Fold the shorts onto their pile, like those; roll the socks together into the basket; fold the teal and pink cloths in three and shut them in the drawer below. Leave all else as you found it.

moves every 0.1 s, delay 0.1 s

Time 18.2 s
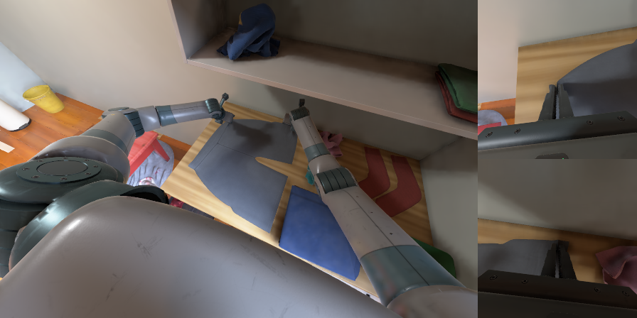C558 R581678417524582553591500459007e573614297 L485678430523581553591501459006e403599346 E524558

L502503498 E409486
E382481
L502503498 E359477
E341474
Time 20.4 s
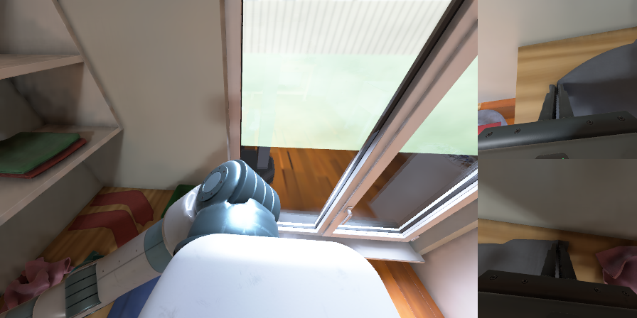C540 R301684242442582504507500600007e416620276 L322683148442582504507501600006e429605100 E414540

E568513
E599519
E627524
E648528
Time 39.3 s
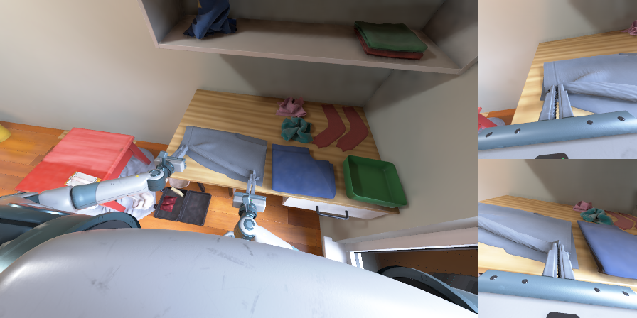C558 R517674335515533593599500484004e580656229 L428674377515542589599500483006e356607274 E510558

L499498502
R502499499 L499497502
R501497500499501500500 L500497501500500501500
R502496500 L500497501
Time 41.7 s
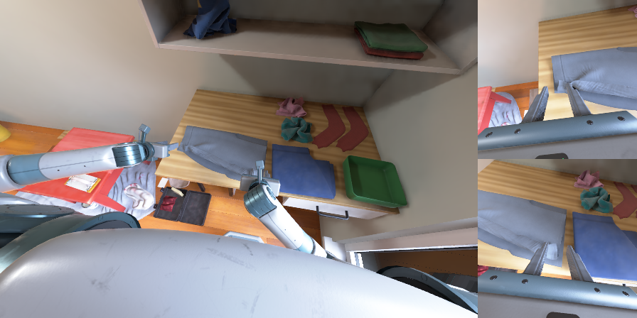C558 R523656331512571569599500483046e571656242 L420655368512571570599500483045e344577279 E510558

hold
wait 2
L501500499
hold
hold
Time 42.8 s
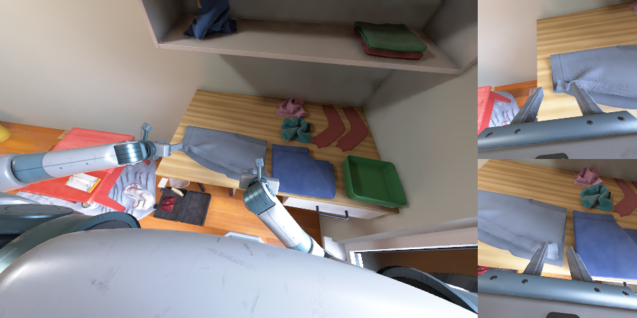C558 R522657332512575565598501481046e565656246 L422656369512575565598501481096e346580283 E510558

R493505511488505504540e453497509 L517505507487505504500
R493505510488505504540e458495513 L518505506487505504500
R492505510488505504535e467493520 L517504506487505504500
R493505510488504504500e480492527 L517505506488505505500
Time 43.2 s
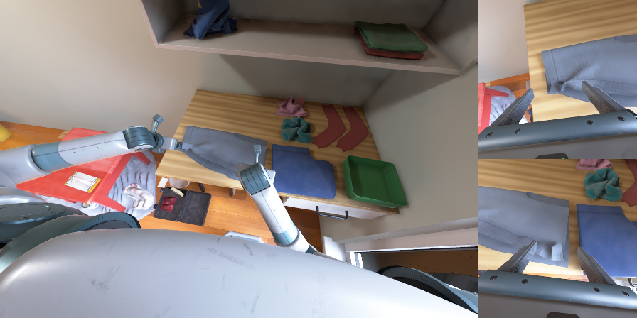C558 R519659336512585552597502475120e551655250 L428659371511584552597502475120e352585292 E510558

R495504508490504504500e487493525 L517504506488505505500
R497502505 L516504505489504504500
L512502503492503503500
hold
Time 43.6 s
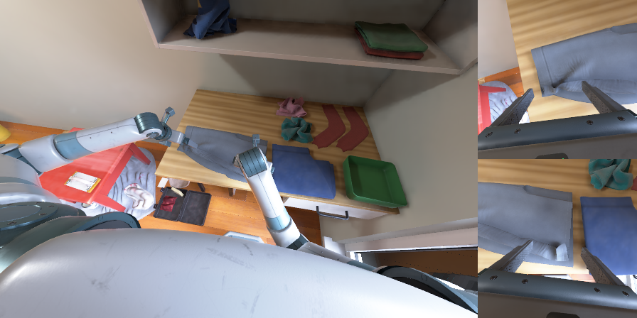C558 R517660339510590542596503471121e547653255 L433661373510591541595503470120e357588298 E510558

hold
hold
hold
hold
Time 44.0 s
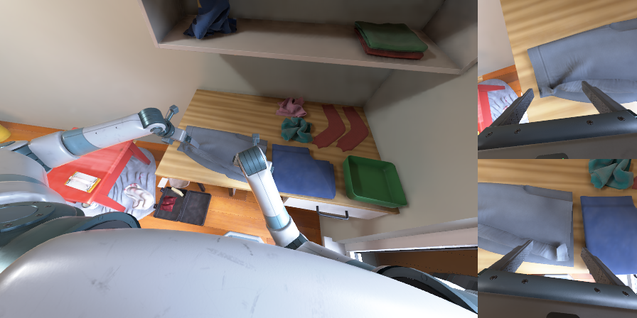C558 R517660339510590542596503471121e547653256 L434661374509592537595503468120e359589301 E510558

R501500499 Le500496502
R501500499e501496499 L501499499e500494501
Re502493496 Le501493501
Re503490494 Le502493499
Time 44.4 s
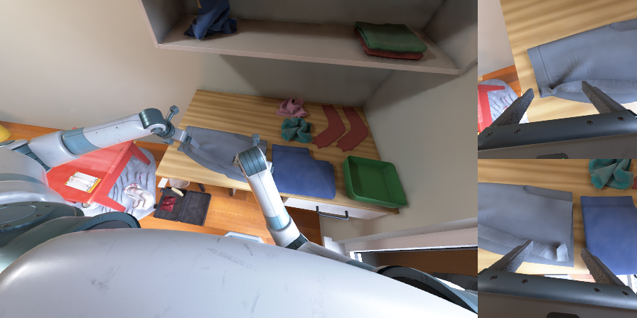C558 R517661339510590542596503471121e548653255 L434662374509592537595503468120e359589301 E510558

Re504487492 Le503492499
R501500499e505484491 L501500499e503490499
Re505482490 Le504489498
Re505480489 Le504487498
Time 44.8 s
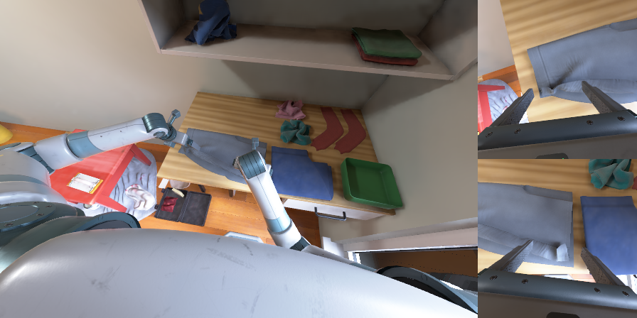C558 R517667339510590542596503471121e549654253 L434667374509592537595503468120e359592301 E510558

Re505478489 Le505487498
Re505477489 Le505486498
Re505477490 Le506486498
Re505477490 Le506486498
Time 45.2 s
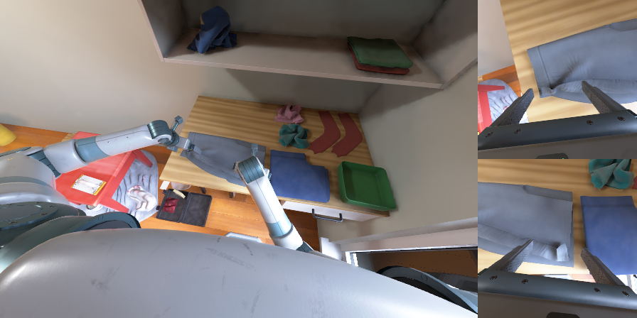C558 R517675339510590542596503471121e551656249 L434676374509592537595503468120e361595300 E510558

Re505476491 Le506486498
Re505476492 L500498499e506486498
Re504477493 Le506487499
Re503480495 Le505488499
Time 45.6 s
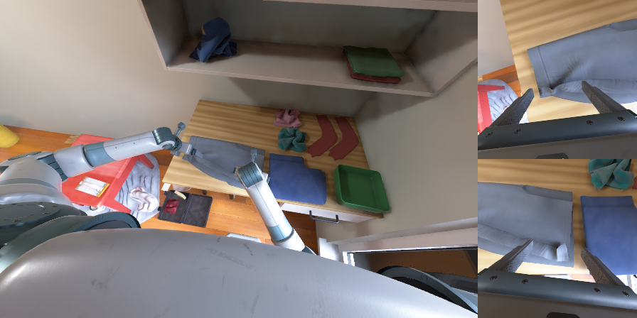C558 R517684339510590542596503471121e553657245 L434685374509592537595503468120e363600300 E510558

R501498499e502483496 Le505490499
Re502486498 L501498499e504492499
Le503494500
hold
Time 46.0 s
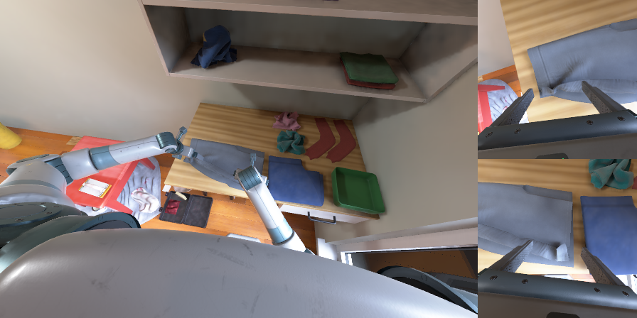C558 R517690339510590542596503471121e554657243 L434691374509592537595503469120e364602299 E510558

hold
hold
R500499500499500500500 L501498500499500500500
R497500506497500501500 L505500504497501501500
R493502514493501502500 L509502509494501502500
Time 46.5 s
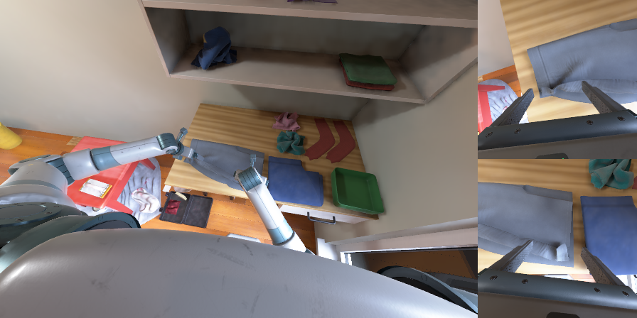C558 R517691339510590542596503471121e554656242 L434692374509592537595503468120e365602299 E510558

R491504519491501503500 L512503513492502502500
R490505521490501503500 L513503514491502503500
R490506518490501503500e492488538 L512504513491503503500
R490505516490501503500e500486541 L512505510491503503500
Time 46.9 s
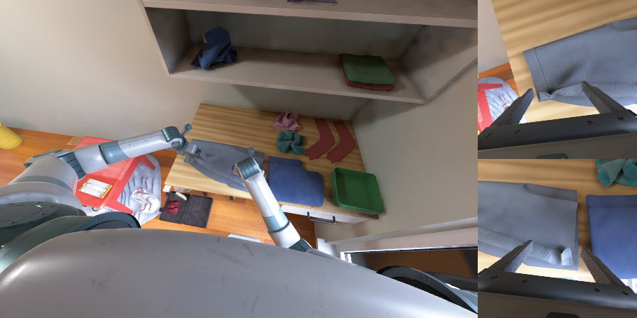C558 R514693345508594533595502470121e549654251 L437693378508595529594503466120e370603306 E510558

R492506513490501503500e507486542 L510505509492502503500
R493507512490501503500e507486540 L509506508492502503500
R494507511490501503500e505486537 L508506507492502503500
R495507510490501503500e501486533 L507506506491502503500
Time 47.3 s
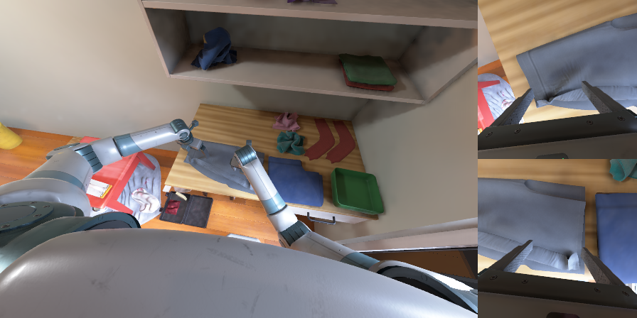C558 R511696350506598521595502468121e550650265 L440696382505598519593502463120e378605313 E510558

R495507507490500503500e500487529 L505507504491502503500
R496507504490501503500e499487526 L504507502491502503500
R497507502490501503500 L503507500492503503500
R498508500490501503500 L502506499492503503500
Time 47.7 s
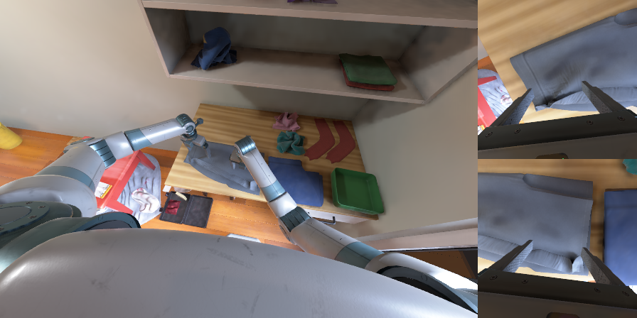C558 R509699353503600509594500467121e550645275 L442699383502600507592501461120e386606318 E510558

R499508499 L502508498
R500509498 L501508499
R501509498 L501509498
R501510498 L500509498
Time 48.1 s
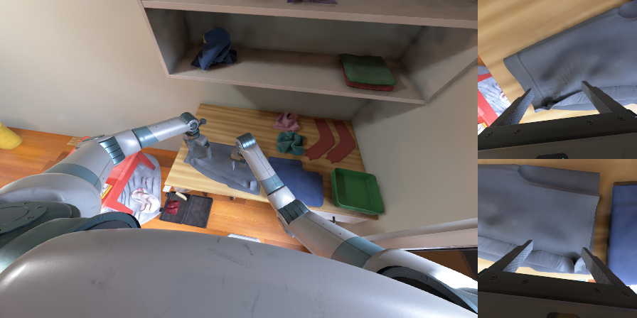C558 R508702353500600500594500466121e549643279 L443702383500600500591500458120e391607321 E510558

R501511498 L501511497
R501511498 L501511497
R500508498 L501508498
hold
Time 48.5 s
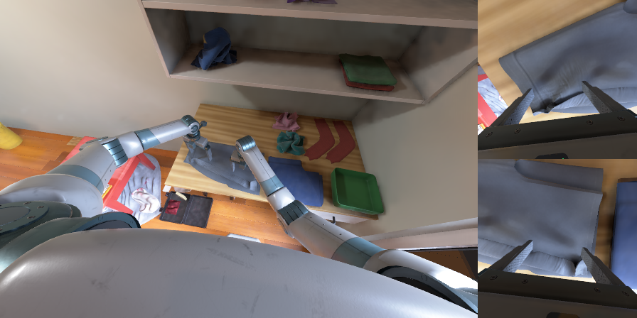C558 R508706353500600500594500466121e549643278 L443706383500600500591500458120e392609321 E510558

hold
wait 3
L500499499
R501500499
L500500498
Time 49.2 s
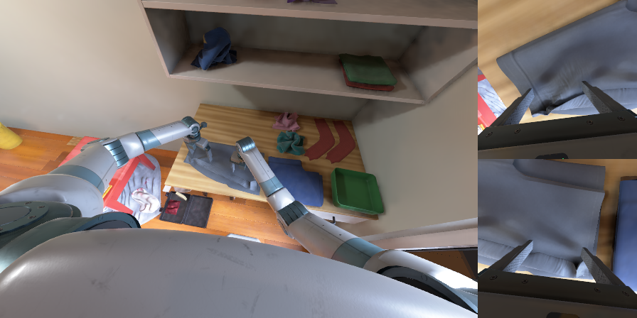C558 R508708353500600500594500466121e549644278 L443708383500600500591500458120e393610321 E510558

R501500499
R501500499 L501500499
R501501499 L501500499
hold
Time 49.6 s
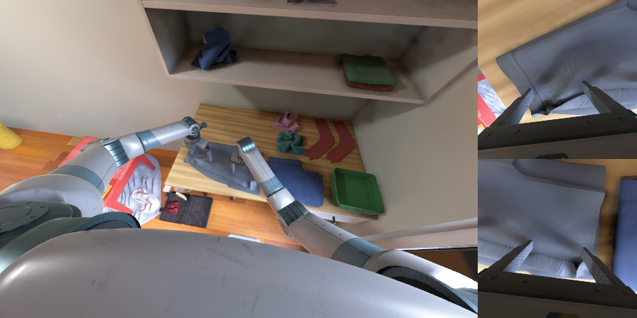C558 R508708353500600500594500466121e549644278 L443708383500600500591500458120e393610321 E510558

L501500499
R500500499 L500500499
L500501499
R500501499
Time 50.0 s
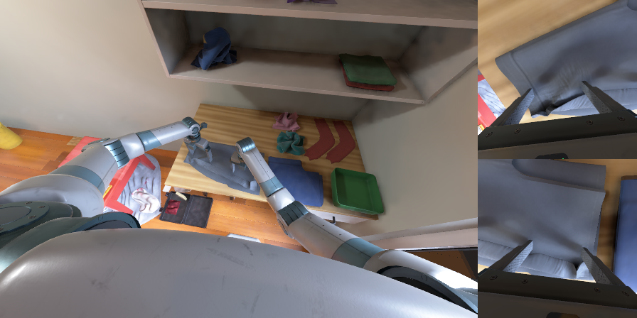C558 R508709353500600500594500466121e549644278 L443709383500600500591500458120e393610321 E510558

R501500499
hold
hold
R500500497500500501500 L501500498
R500502496 L500501497
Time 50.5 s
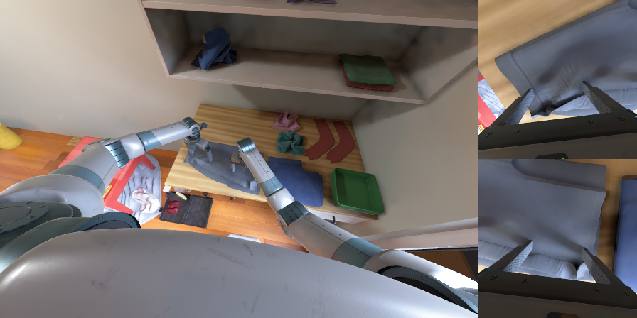C558 R508709353500600500594500466121e549644278 L443709383500600500591500458120e393610321 E510558

R500502495 L499501496499500500500
R499501494 L499500494
R499499493 L498500493
R498499491 L498500491
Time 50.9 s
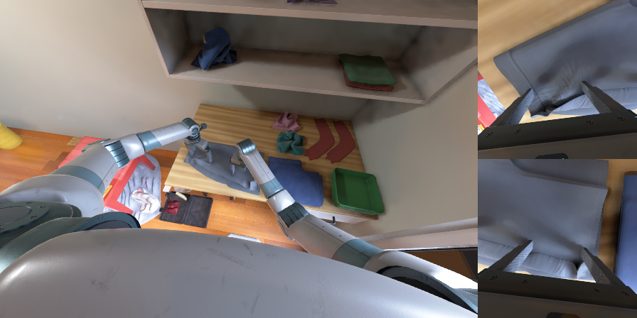C558 R507710352500600500594500466121e549644277 L442710382500600500591500458120e393611320 E510558

R498499489 L497499489
R497499487e505502497 L496499487
R497499485e508503498 L496499485
R496499484e509503498 L495499483
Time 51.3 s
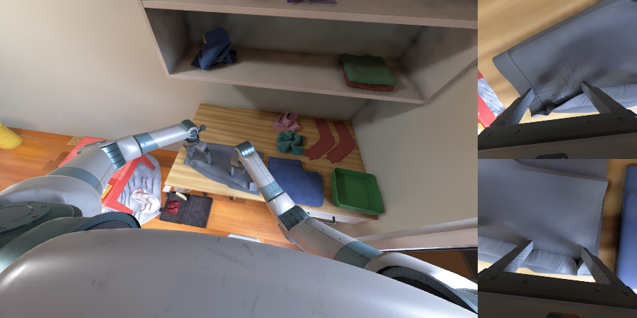C558 R506710348500600500594500466121e549646274 L441710379500600500591500458120e390611319 E510558

R495500483 L495499482
R495499481 L495499481
R495499480 L493500479
R495499479 L494500478
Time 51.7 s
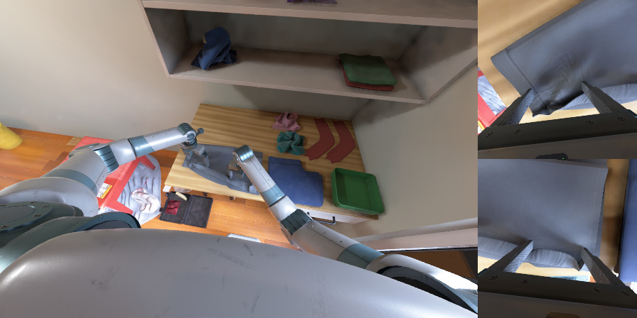C558 R504709342500600500594500466121e552648270 L439709372500600500591500458120e385610314 E510558

R496499485 L496499484
R498499492
R500499497499500500500
R500500499
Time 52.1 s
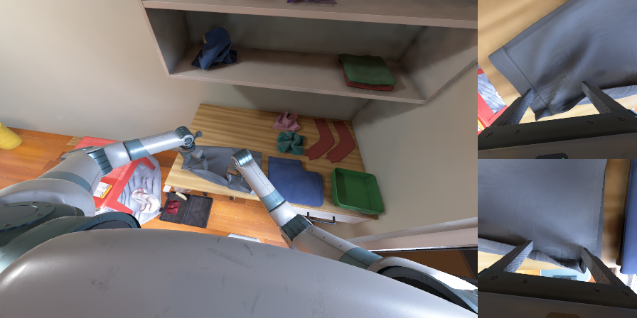C558 R503709339500600500594500466121e552649268 L438709369500600500591500458120e382610313 E510558

hold
hold
hold
hold
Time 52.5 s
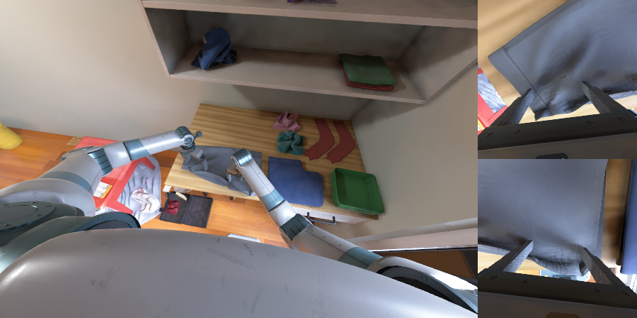C558 R503710338500600499594500466121e551649268 L438709368500600499591500458120e382610313 E510558

hold
hold
R501499499
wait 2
R501494499501500500500 L500494499500499500500
R502488499502500500500 L500489499501498500500
R503481499 L500482500
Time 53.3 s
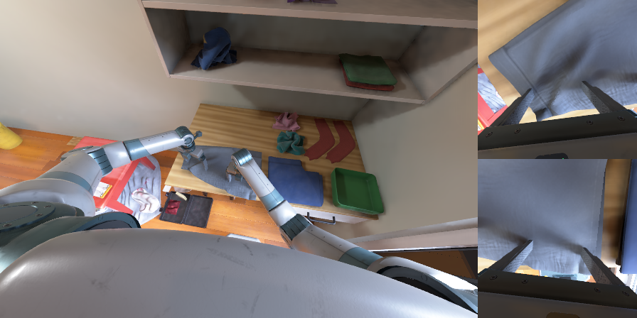C558 R503709338500600500594500466121e551649268 L438709368500600499591500459120e382610312 E510558

R504478498502500499500 L500479500501498500500
R504477498502500499500 L500479501500498500500
R505478498503500499460 L500481501500498500460
R509480497503499499460 L500485503501497500460
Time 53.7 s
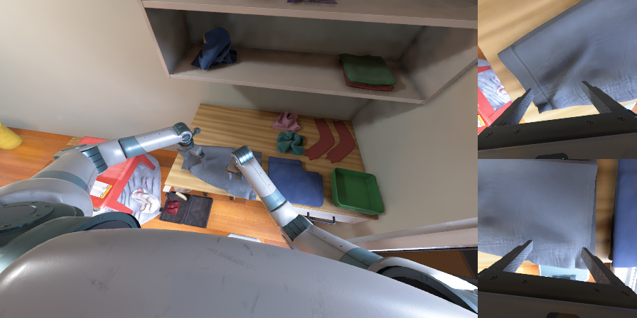C558 R504701338501600503594500466118e552649268 L437702369500600500592500461120e380607312 E510558

R514482495504497499460 L498487505501496499460
R523484491505496499470 L496489507502495499464
R531484487505496498500 L494490509502494499500
R539485483505496498500e537506484 L493491511502494500500
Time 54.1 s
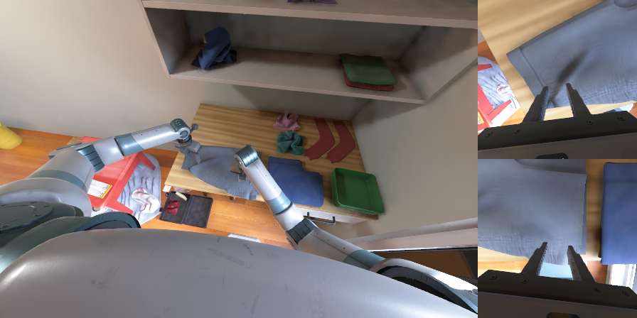C558 R510695336501600508595501469050e556650265 L436698371501600502594500465044e378605312 E510558

R544485481505496498500e542505482 L491492513502494500500
R549486479505496499500 L489492514502495500500
R552486478505496499500 L488493515502495499500
R553487477505496499500 L488493515502495499500
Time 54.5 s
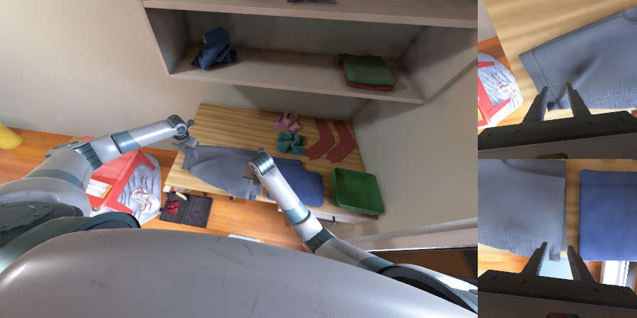C558 R525690330503599514597501474050e570652258 L433696376501600504596500472044e377604313 E510558

R552488477505496498500 L488493515502495499500
R550489479504496498500 L489494514502495500500
R547490481504496498500 L490494513503495500500
R541491483505496498500 L492495512503494500500
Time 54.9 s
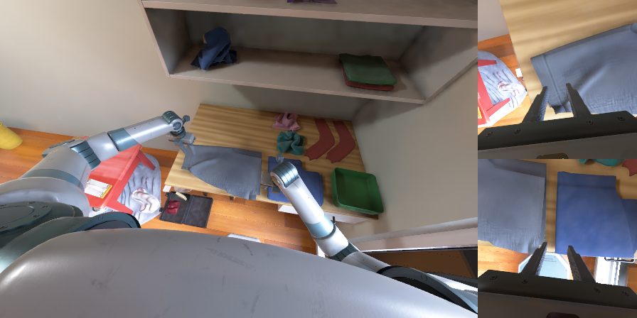C558 R543686323503598521598501479050e587652248 L428694381502600506597500478044e376603313 E510558

R533492486505496498500 L493495510502494500500
R521494490 L496496505
L498497502
L499499500501500500500
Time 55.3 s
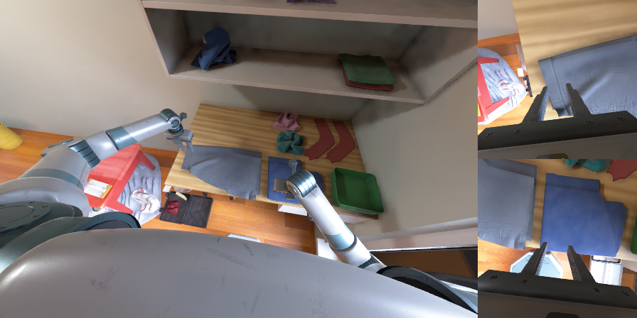C558 R553684319504597526599500483050e599650240 L426693385501600508599500484044e376602314 E510558

hold
L500499499
L501499498
L501503498499499500500
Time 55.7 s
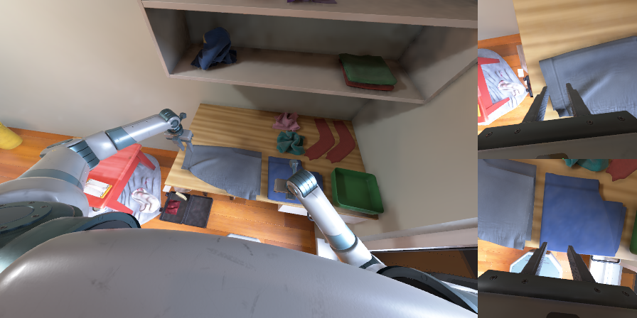C558 R553684319504597525599500483050e600649239 L426693385502600509599500484044e376602313 E510558

L501508497498498500500
L500514498497497500500e509504505
L500517497497497501500
L499519498497496501500
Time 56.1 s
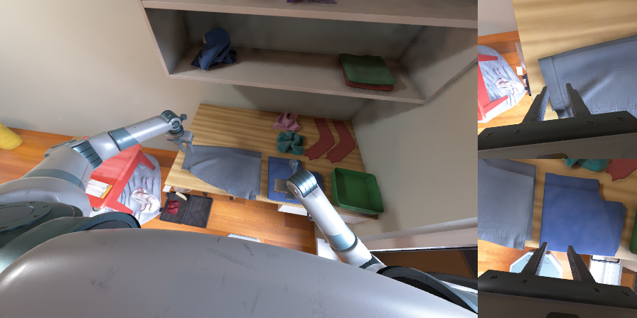C558 R553684319504597525599500483050e599650239 L425696384501600506599500486044e377603314 E510558

L500520497
L499520497498497500500
L499519496498497500500
L500517497497496500500
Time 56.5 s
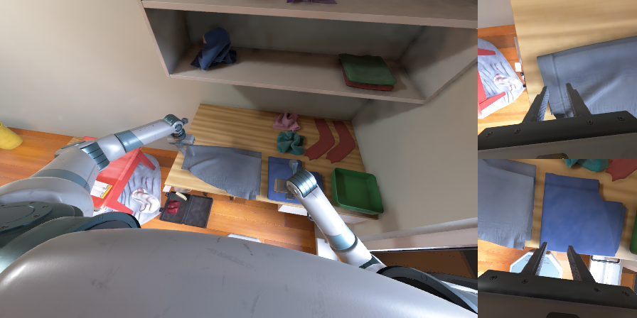C558 R553684319504597525599500483050e599650239 L425704384501600503599500490044e380606315 E510558

L500514497497497501500
L500509498498498501500
hold
hold
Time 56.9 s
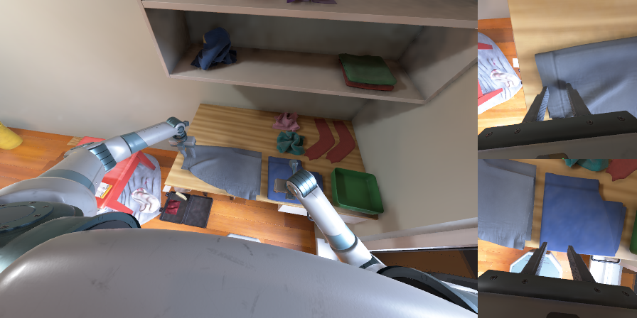C558 R553684319504597525599500483050e599650239 L425709383500600500600500493044e384609315 E510558

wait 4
L500498499
hold
hold
L501499499
L501501499
L501502499
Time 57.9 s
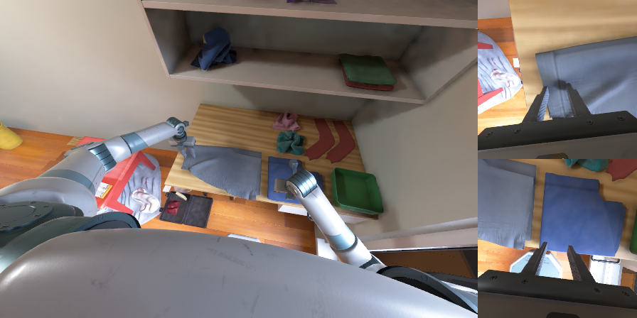C558 R553684319504597525599500483050e599650239 L425709383500600500600500493044e384609316 E510558

L500503499
L500503499
L501503499
L501503499
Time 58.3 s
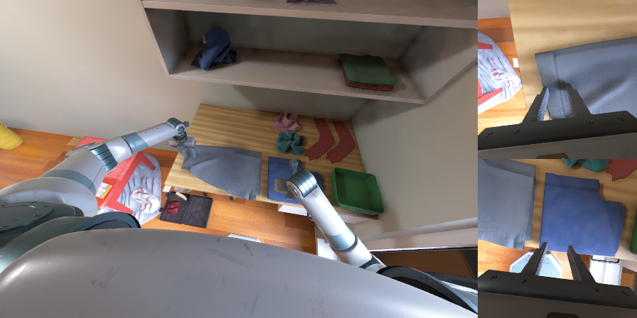C558 R553684319504597525599500483050e599650239 L425710383500600500600500493044e385609316 E510558

hold
hold
hold
hold
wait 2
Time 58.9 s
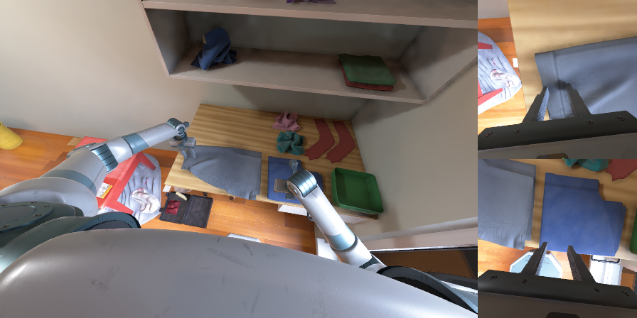C558 R553684319504597525599500483050e599650240 L424710384500600500600500493043e385610316 E510558

hold
L501502499500500500495
L502502499
L503502498500500500495
L504502498
L504502498500500500495
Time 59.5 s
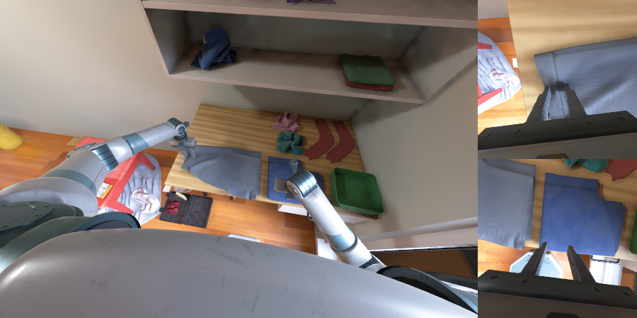C558 R553684319504597525599500483050e599650240 L425710384500600500600500493034e385610316 E510558

L505502498
L504502498500500500494
L505502498
L504502498500500500495
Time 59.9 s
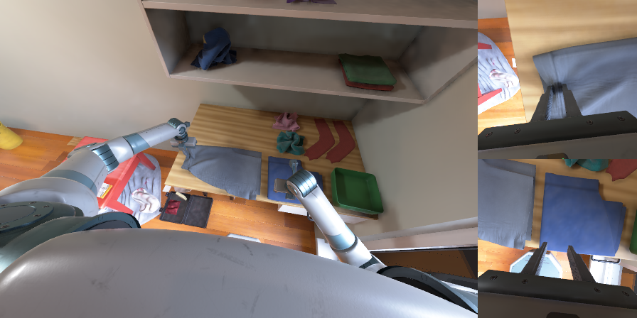C558 R553684319504597525599500483050e599650240 L426710384500600500600500493024e385610316 E510558

L505502498
L505502498500500500495
L506502498
L505502498500500500495
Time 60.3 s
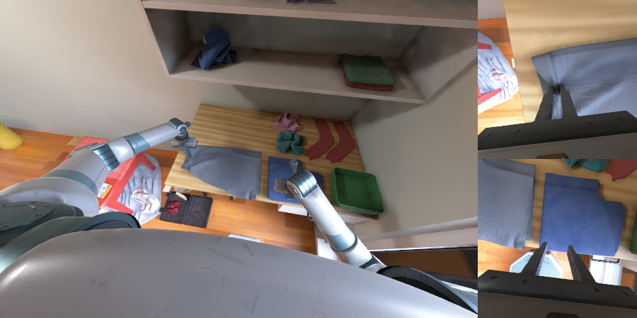C558 R553684319504597525599500483050e599650240 L427710384500600500600500494014e386610316 E510558

L505502498
L505502498500500500495
L505502497
L506502497500500500494
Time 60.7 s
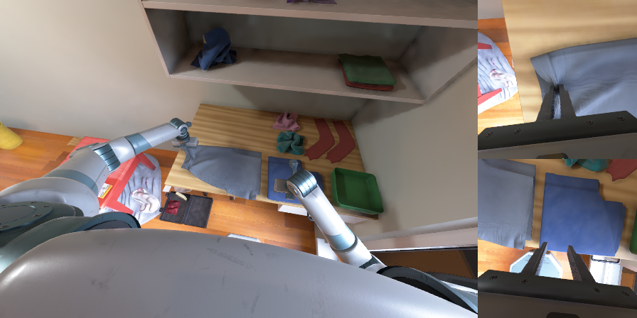C558 R553684319504597525599500483050e599650240 L428710384500600500600500494011e386610316 E510558

hold
L505502498
hold
hold
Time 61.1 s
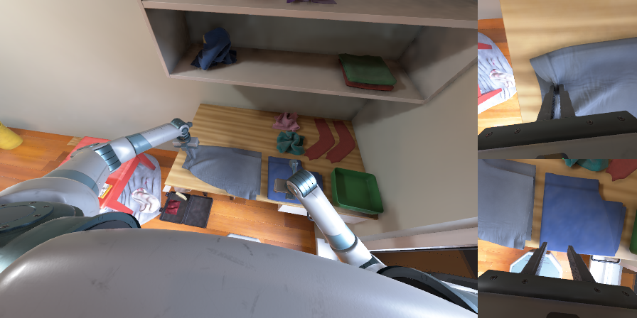C558 R553684319504597525599500483050e599650240 L429710383499600501600501494010e387611317 E510558

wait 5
L503497498
L506495497
L508492497500501499500
L509488497
